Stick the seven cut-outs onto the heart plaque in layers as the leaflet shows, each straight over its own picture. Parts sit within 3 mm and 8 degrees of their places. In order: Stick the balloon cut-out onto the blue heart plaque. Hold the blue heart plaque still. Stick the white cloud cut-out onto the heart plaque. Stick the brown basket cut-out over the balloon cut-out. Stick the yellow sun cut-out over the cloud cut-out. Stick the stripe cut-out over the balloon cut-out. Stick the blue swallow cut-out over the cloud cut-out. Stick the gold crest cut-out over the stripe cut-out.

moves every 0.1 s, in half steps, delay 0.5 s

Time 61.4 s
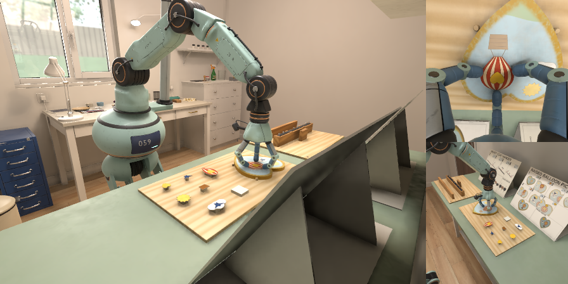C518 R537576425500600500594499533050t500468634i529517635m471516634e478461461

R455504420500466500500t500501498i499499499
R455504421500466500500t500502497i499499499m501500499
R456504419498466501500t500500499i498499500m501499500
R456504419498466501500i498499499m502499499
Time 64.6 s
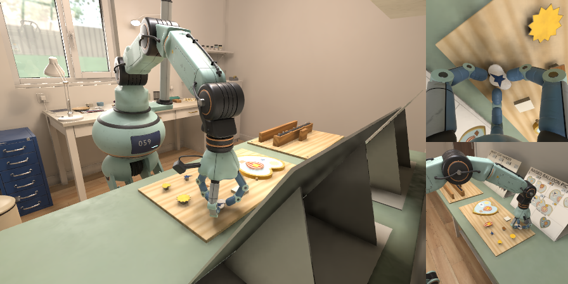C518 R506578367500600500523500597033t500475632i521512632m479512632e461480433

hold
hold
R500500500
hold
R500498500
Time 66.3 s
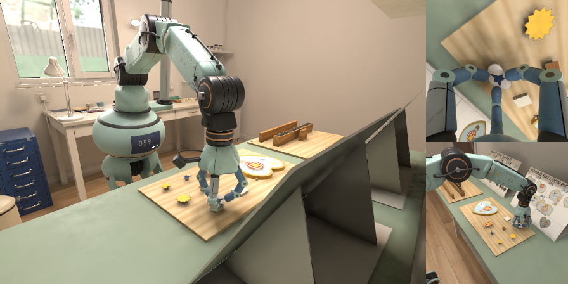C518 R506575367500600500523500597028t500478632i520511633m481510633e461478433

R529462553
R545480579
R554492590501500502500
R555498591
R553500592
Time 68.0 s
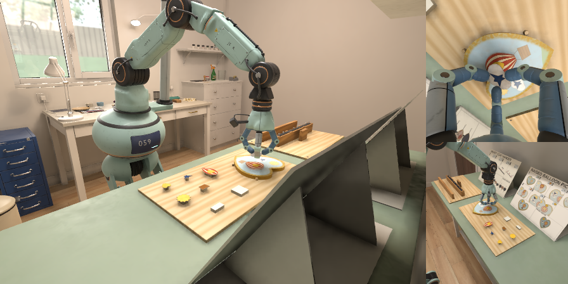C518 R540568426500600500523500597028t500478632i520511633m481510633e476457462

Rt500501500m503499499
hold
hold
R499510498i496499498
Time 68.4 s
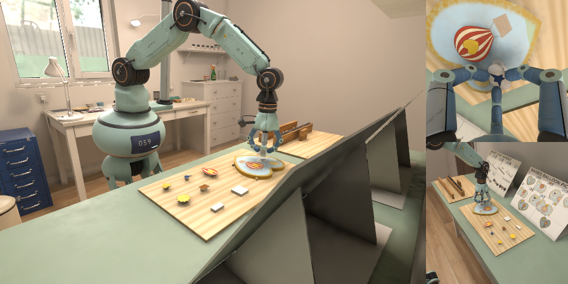C518 R546572438500600500523500597028t500478632i520511633m481510632e481459468

R499518498500502500500
R499518498
R499512498
R500510500
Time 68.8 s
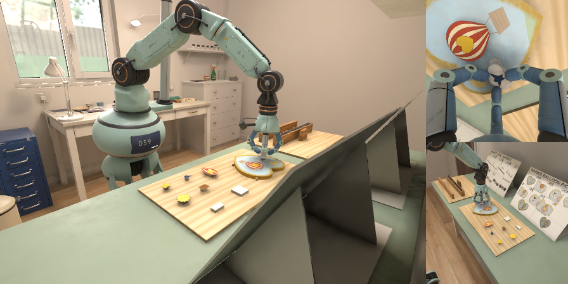C518 R547573439500600500523500597028t500478632i520511633m481510633e482460468

R500508500
R500506500
hold
hold
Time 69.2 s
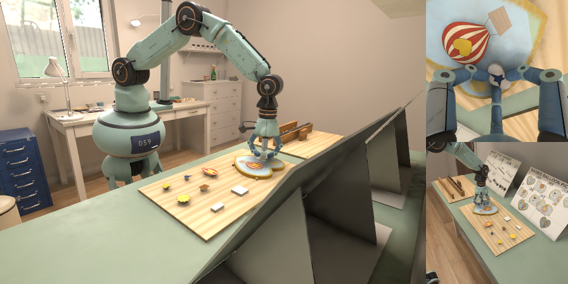C518 R547577439500600501524499597028t500478632i520511633m481510633e483462468

Ri498499499m502500499
Rt500500501i499500500m501500500
Rt500498500i502501500m498501500
Rt500495500i504502500m496502500
Rt500492501i507504500m492505500
Rt500494500i505503500m492506500
Rm496503500
hold
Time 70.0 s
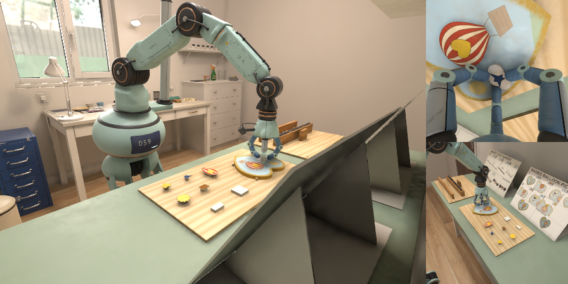C518 R547578439500600500524500597028t500478633i520511632m481510632e483463468

hold
hold
R499476498t500502500i499500500
R492456493t500503500i498499500m502499500
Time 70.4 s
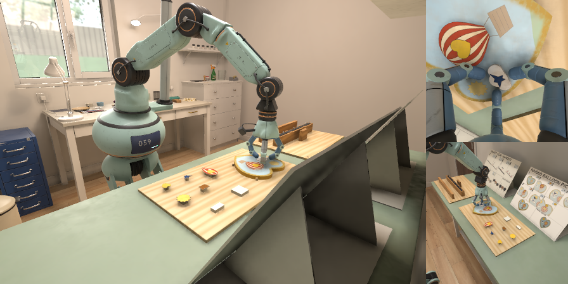C518 R547578439500600500524500597043t500471633i526514632m474515632e484463467

R472452471t500503500i497498500m504498500
R447460447i498499500m502499500
R431478430i498499500m502499500
R424494425
R424502425t500499500i500501500m500500501
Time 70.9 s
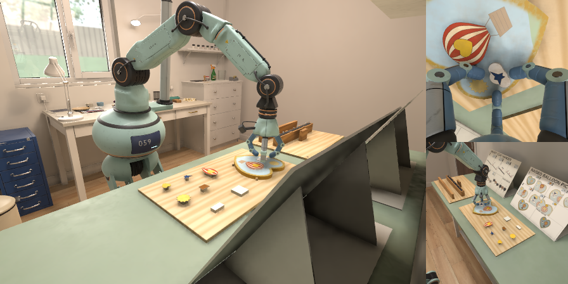C518 R546575439500600500524500597043t500471632i526515632m474515632e483462468

R423502423t500501500i498499500m502499500
R421504424t500499500i499500500m501500500
R424504425t500501500
R426504424i501500500
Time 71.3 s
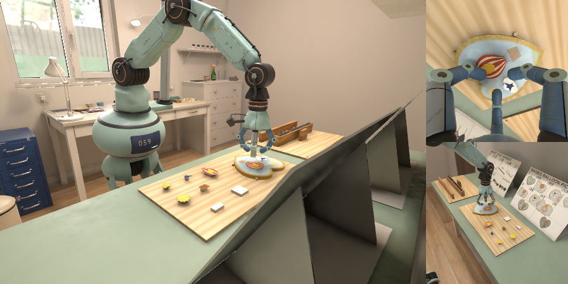C518 R534568426500600501524499597037t500474632i523513632m477513632e476454464

R429502427
R436502437
R445502446
R456502456
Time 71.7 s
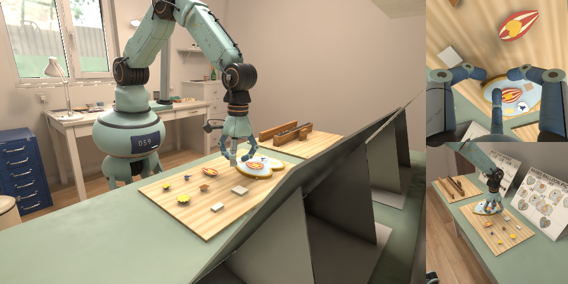C518 R517569409500600501524499597036t500473632i522513632m478513632e467452455

R468502468
R484500483
hold
R500500500
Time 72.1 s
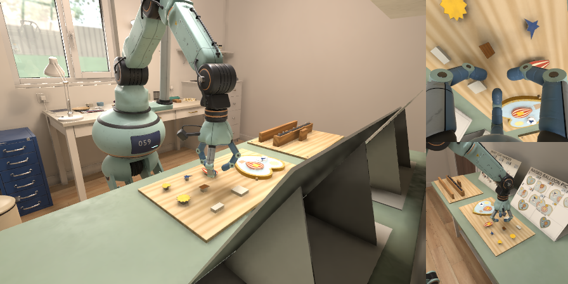C518 R502569394500600501524499597036t500474632i523513632m478513632e460453448

hold
R500504500
R500522500500498500500
R502542499
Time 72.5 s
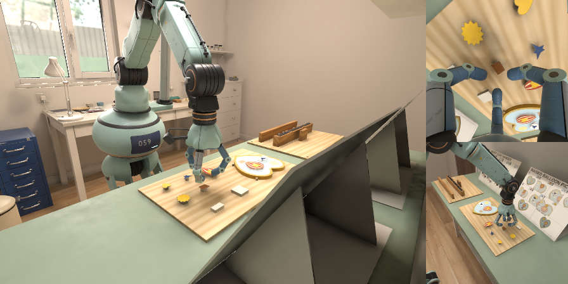C518 R497569388500600501524499597036t500474632i523513632m478513632e457454444

R502544499
R500534500
R500516500
R500504500
hold
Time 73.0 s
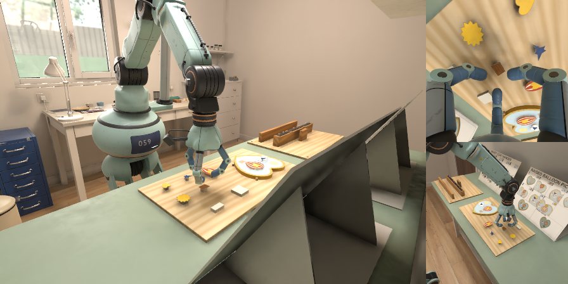C518 R497571388500600500523500597036t500474632i523513632m478513632e457455444

Rt500506500i495497500m505497500
Rt500501500i498499500m501499500
Rt500502499i496498498m504498498
Rt500503500i496498500m504497500
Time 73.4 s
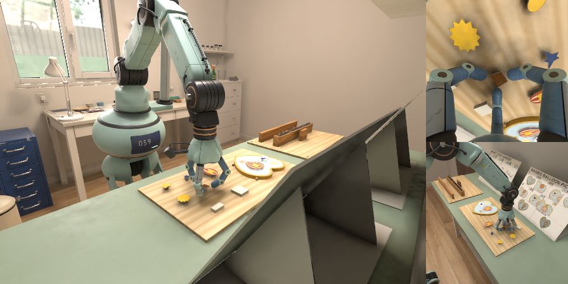C518 R497579388500600501523500597036t500474632i523513632m478513632e459460441

Rt500509501
Rt500503501m503498501
Ri496498500m499501500
Rt500497499i498499500
Rt500502499i498499499m503499499
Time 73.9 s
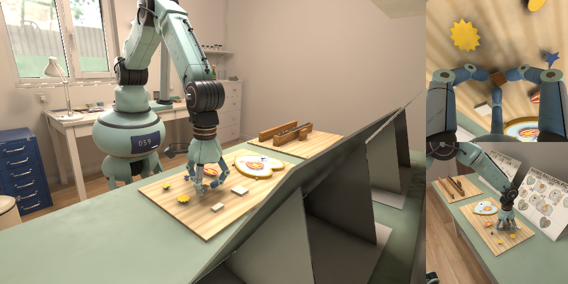C518 R497579388500600500523500597030t500477632i520511632m481511632e459459442

Rt500503498i497498498m505498498
Rt500503499i498499498
Ri497498498
Ri497499499m503499499
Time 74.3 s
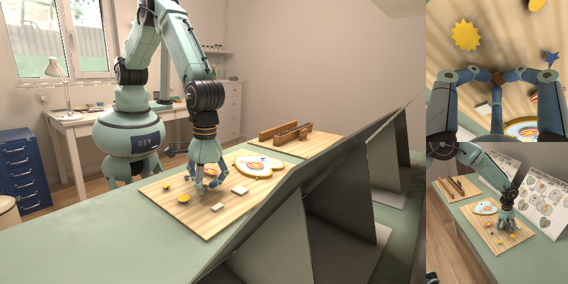C518 R497578388500600500523500597022t500481633i517510632m483509633e459459442

R500500500
hold
R500498500
hold
R500496500
R500492500
R500486500
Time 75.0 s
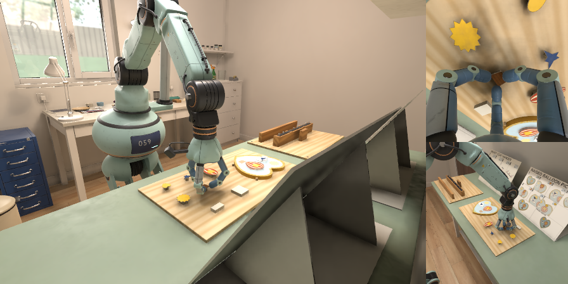C518 R497578388500600500523500597022t500481632i516509632m483509632e459459442

R500484500
R500490500
hold
hold
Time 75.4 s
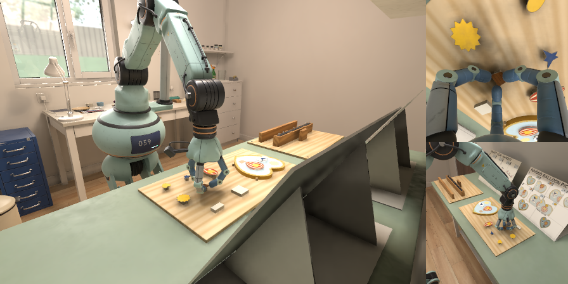C518 R497578388500600500523500597022t500481632i516509633m483509633e459459442

R505478506
R513458518
R531462545
R547478569
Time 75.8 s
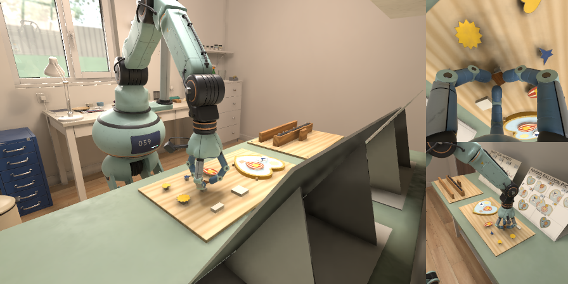C518 R497575388500600500523500597022t500481632i516509633m483509633e458457443

R557490582
R558496584
R558500584
R557500582
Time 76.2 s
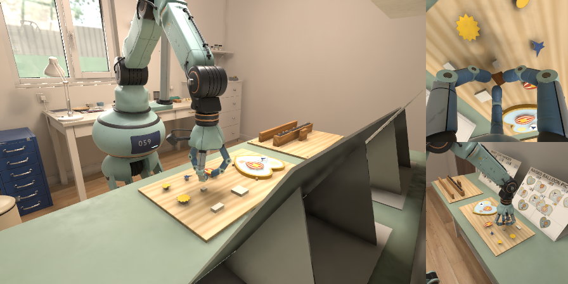C518 R499570391500600500523500597022t500481632i516509633m483509633e458454445

R556502580
R552504575
R544510563500502500500
R537518553
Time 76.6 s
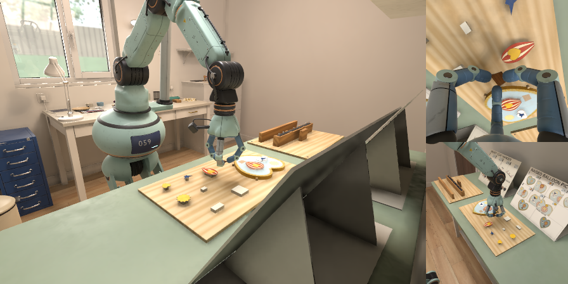C518 R511567409500600500523500597022t500481632i516509633m483509633e463449454

R526526539
R514526522
R507516510
hold
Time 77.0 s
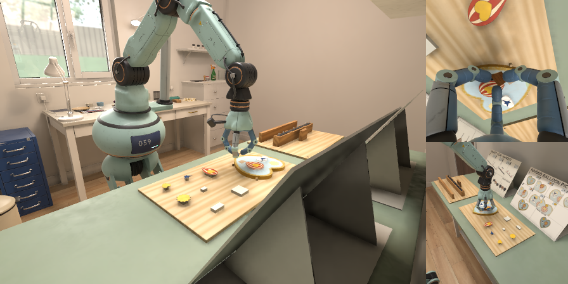C518 R523568426500600500523500597022t500481632i516509633m483509633e468448462

hold
R499500498
R499502498
R499510498
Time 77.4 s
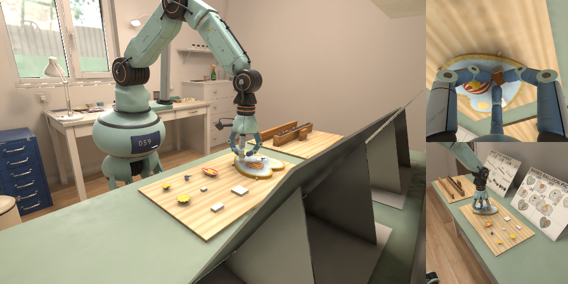C518 R528573433500600500524500597022t500481632i516509633m483509633e473451465

R500516500
R500516500
R500514500
R500512500
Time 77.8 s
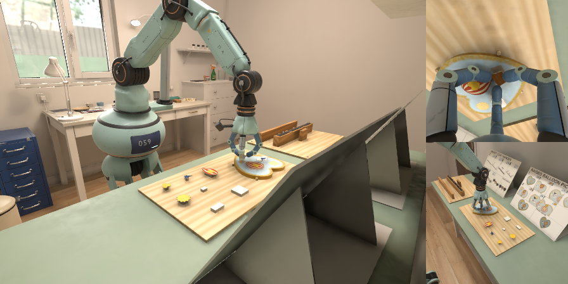C518 R528573433500600500524500597022t500481632i516509633m483509633e473451465

R500508500t500501500i496499497m504499498
R500504500
hold
hold
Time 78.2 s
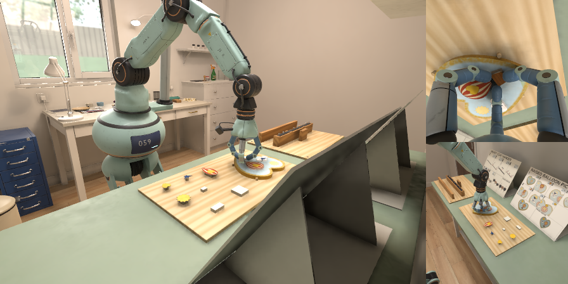C518 R528577433500600500524500597022t500481632i516509633m483509633e474453464

Ri498499499m502499499
Rt500499500i499500500m500499500
Rt500498500i502501500m498501500
Rt500495500i504502500m496502500
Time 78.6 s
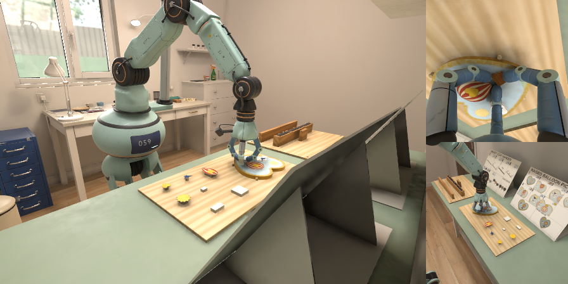C518 R528578433500600500524500597022t500481632i517509632m483509632e475454464

Rt500495500i505503500m495503500
hold
Rt500498500
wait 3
R499480498500506500500t500494500i505503500m495503500
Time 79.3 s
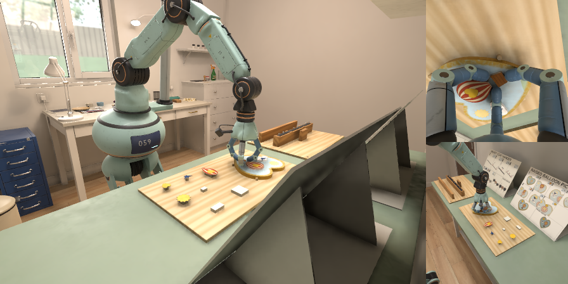C518 R528578433500600500524500597030t500477632i520511632m480511632e475454464

R495462494500516500500t500493500i506504500m495504500
R479456474500524500500
R462458451500530500500
R450474433500534500500
R443492423501534502500m499500500
R441502419501534502500
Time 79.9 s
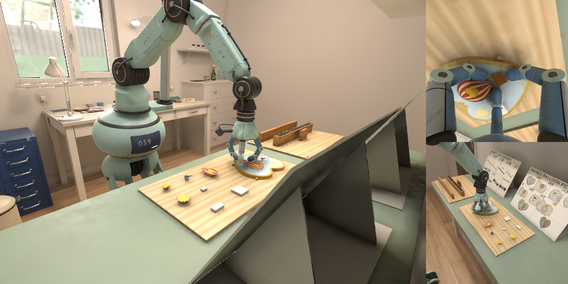C518 R528576433500600500526500597035t500474632i522513632m477512632e474453464

R440504422500534500500
R440502422500534500500
R442502421498532501500
R440504422498534501500
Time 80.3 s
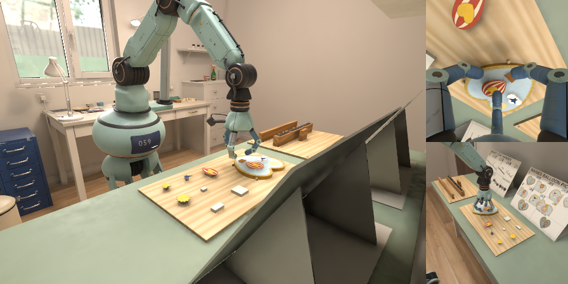C518 R520568424500600500546500589047t500469632i527516632m473516632e468448461

R440502422500534500500
R444502425500534500500
R447502427498534501500
R454502437498534501500
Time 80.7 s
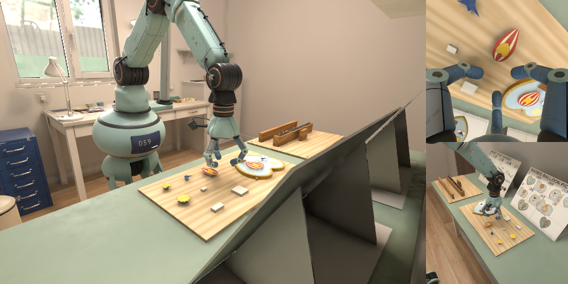C518 R507569406500600501567499574047t500469632i527516632m473516632e462449453

R461502448500532500500
R470502459500526500500
R477502469498518501500
R487500482498510501500
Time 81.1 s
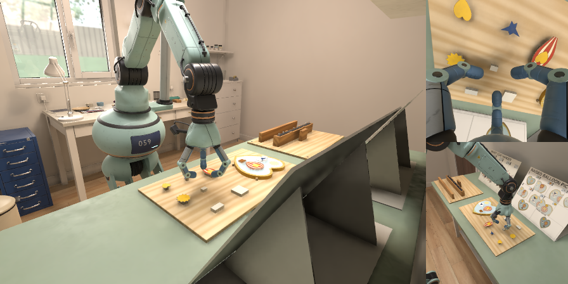C518 R494569389501600501584499554047t500469632i527516632m473516632e456453444

hold
hold
hold
hold
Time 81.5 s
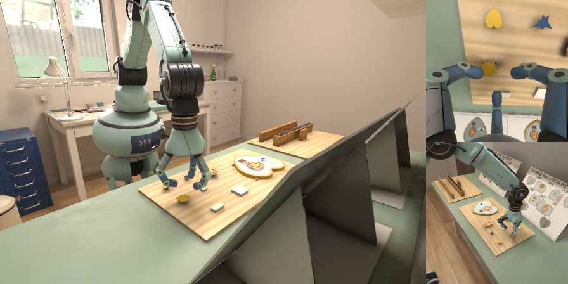C518 R486570377501600501594499533047t500469632i527516632m473516632e451457438

R499522503
R499542503
R499544503
R501532502
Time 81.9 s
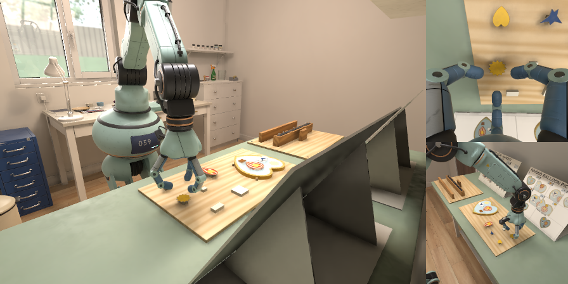C518 R484570374500600500596500529047t500469632i527516632m473516632e450458437

R501516502
R500504500
hold
Rt500505500i495497500m505497500
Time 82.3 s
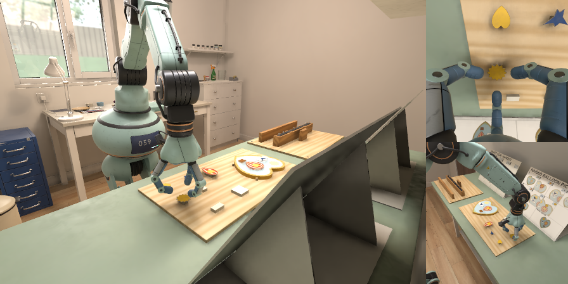C518 R484574375500600500596500529047t500469632i527516632m473516632e451460436

Rt500511500i490494500m510494500
Ri490494500m510494500
Rt500505500i496497500m504498500
Rt500499500i499499500m501499499
Rt500501498i498498498m504498497
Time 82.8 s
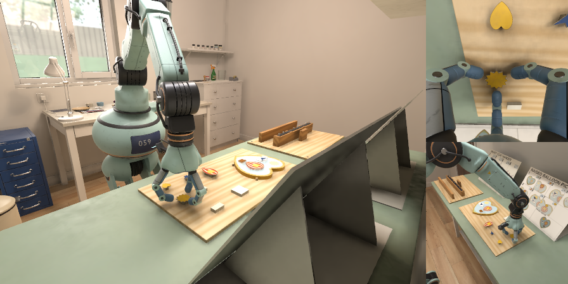C518 R484579375500600500596500529047t500469632i527516632m473516632e452462435

hold
Rm503498499
Rt500501499i498499499
R500500500
